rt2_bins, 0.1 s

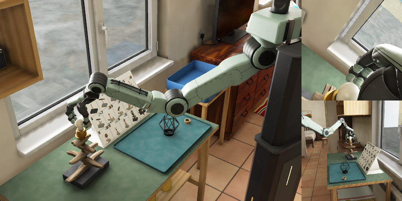R 470 670 311, 0 0 -100, 92 40 0, 48, tips 18 20 149, 31 87 149, 8 88 150, -14 52 67. Base. Camera -765 1050 1196, 72 -45 -53, -53 -85 0

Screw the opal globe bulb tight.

0 128 128 128 127 129 158 149 129 128 128 128 128 128 128 128 128 129 127 130 128 128 128
